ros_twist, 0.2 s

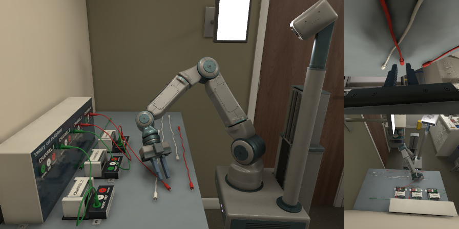R 404 183 36, -38 59 -71, -84 -54 0, 20. Base. Camera 344 945 530, 4 -95 -32, -100 -5 2

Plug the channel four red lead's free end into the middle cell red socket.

twist: {linear: {x: -0.032, y: 0.049, z: -0.064}, angular: {x: 0.00, y: 0.01, z: -0.04}}
gripper: {position: 0.020}
cmd_vel: {linear: {x: 0.000, y: 0.000}, angular: {z: 0.00}}
